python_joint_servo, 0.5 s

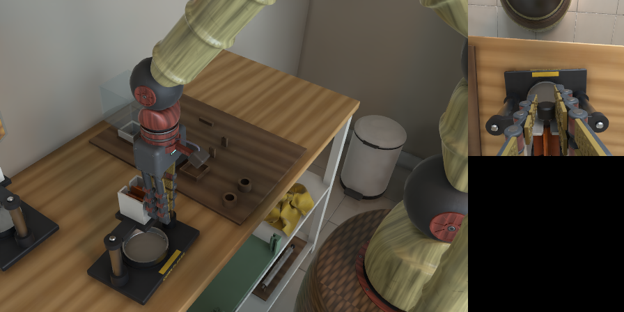R joints -22 2 36 105 0 36 8, 459 176 1012, 0 0 -100, -25 97 0, 24. Torso joints 295. Camera -21 565 1674, 48 -59 -65, -74 -67 6
arm.servo_j([-0.388, 0.035, 0.636, 1.832, -0.002, 0.636, 0.139])
arm.gripper.move(0.024)
torso.move(0.295)

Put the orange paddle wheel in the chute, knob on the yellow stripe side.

arm.servo_j([-0.389, 0.045, 0.649, 1.833, -0.002, 0.611, 0.140])
arm.gripper.move(0.015)
